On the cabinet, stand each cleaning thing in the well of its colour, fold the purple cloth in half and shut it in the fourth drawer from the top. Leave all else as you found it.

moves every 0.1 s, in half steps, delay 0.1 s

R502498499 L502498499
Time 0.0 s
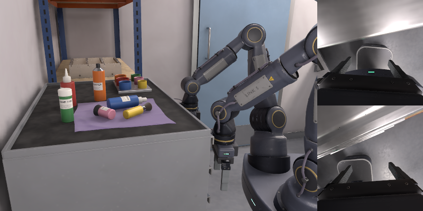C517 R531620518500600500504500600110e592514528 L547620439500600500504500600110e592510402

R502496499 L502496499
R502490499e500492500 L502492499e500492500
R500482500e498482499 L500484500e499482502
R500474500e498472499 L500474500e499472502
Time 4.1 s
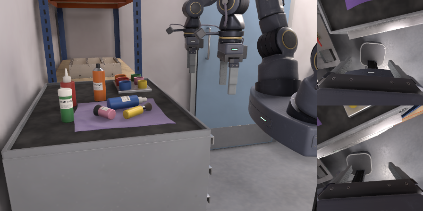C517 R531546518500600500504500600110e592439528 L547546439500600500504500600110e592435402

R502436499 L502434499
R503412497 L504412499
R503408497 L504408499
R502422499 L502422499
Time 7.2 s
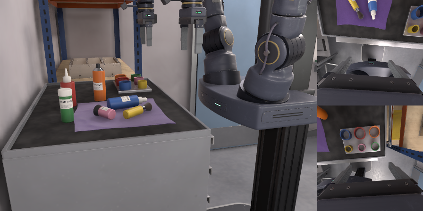C517 R486522540500600500475500597110e552439574 L524522469500600500475500597110e589436435

hold
hold
hold
hold
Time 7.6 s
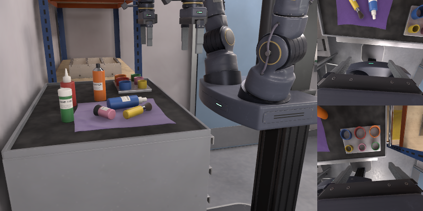C517 R486522540500600500475500597110e552439574 L524522469500600500475500597110e589436435

hold
R520508520 L478504487502508504460
R539518543 L449508475502518510460
R557526563 L425512464504526514460
R566530578 L413514456504530516460
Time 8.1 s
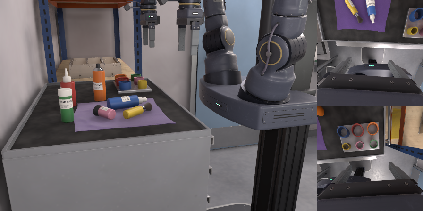C517 R491525546500600500475500597110e558440580 L517523465496600501484498599097e585436437

R566534588 L407514452506532516460
R560534589 L407514454506532516473
R554534593 L407516454504532518500
R546534597 L407516454504532518500
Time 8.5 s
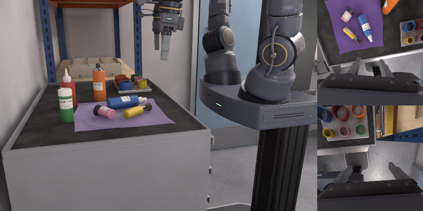C517 R502531562500600499475501597110e570443587 L499526457488599507504494600049e577436440

R538534601 L405514454506532518500
R530534601 L405514454506532518500
R524532599e514502500 L405514454506532518500
R518530592 L405514454506532518500
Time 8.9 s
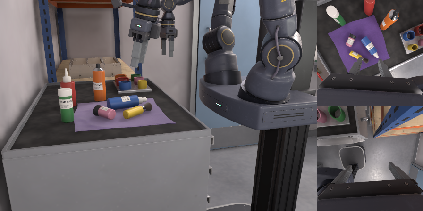C517 R510539583500600499475501597110e580445589 L479530447478597514528492596049e563440439

R512520570 L407514456506532518500
R509512544 L407514454504532518500
R505506522 L407514454504532518500
R502502512 L409512456506532516500e429562466
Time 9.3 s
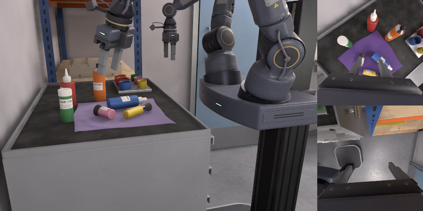C517 R513544598500600499475501597110e579445589 L459533437471593523550494586049e548448432

L415512460506530516500
L423512464504528516500
L445508473504520512500
L464504481502514508500
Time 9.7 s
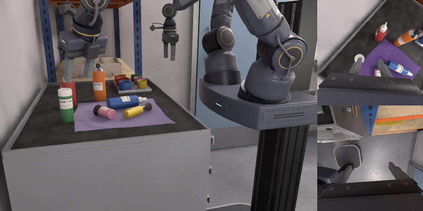C517 R513544599500600500475500597110e579444588 L440536429467588533569498573049e533462425

L480500490502508506500
L490498496
L496498498
hold
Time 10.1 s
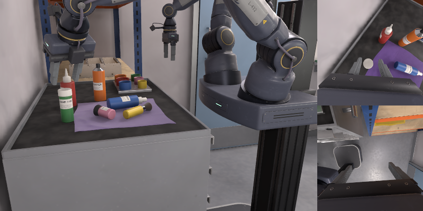C517 R513544599500600500475500597110e579444588 L435537426466587537573500568049e529469422

hold
L504498500
hold
L502500500
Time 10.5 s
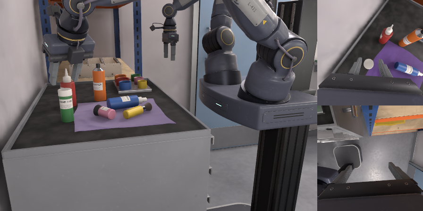C517 R513544599500600500475500597110e579444588 L435537426466587537573500568049e529469422

L500514496
L500530492
L502550492
L502562496
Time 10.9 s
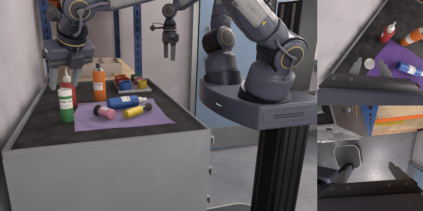C517 R513544599500600500475500597110e579444588 L434541425466587537573500568049e528470422

L504560500
L502546500
L504534500
L502520500
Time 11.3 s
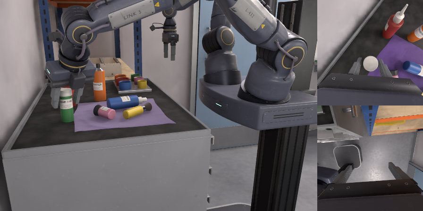C517 R513544599500600500475500597110e579444588 L434553425466587537573500568049e526474420

L502510500
hold
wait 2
L502498500500502500492
hold
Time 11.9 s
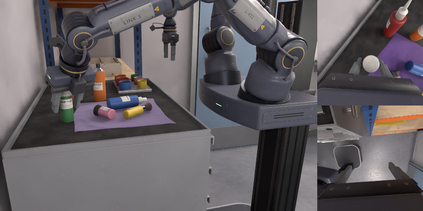C517 R513544599500600500475500597110e579444588 L434556425466587537573500568049e525476419

hold
hold
hold
L502498498500500500492
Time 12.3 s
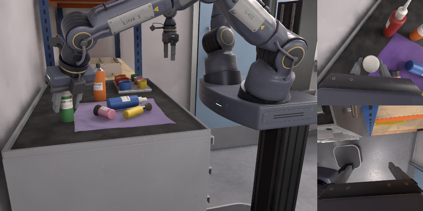C517 R513544599500600500475500597110e579444588 L434556425467587537574500567041e525476419

hold
L504498500500500500492
hold
L502498500500500500492
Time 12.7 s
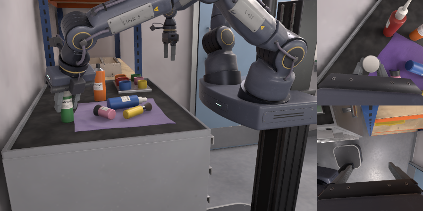C517 R513544599500600500475500597110e579444588 L434556425467587537574500567033e525476419

hold
hold
hold
L504472500500504502500
